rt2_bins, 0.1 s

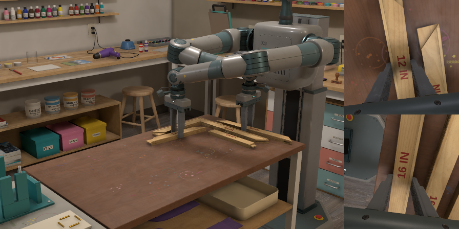R 343 35 817, 0 0 -100, 99 10 0, 40. L 633 -117 816, 0 0 -100, -7 -100 0, 40. Base. Camera 1909 1298 1510, -63 -72 -30, -75 66 0

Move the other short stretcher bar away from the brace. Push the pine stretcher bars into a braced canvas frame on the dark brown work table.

0 128 128 135 128 128 128 196 128 128 136 128 128 128 197 128 128 128
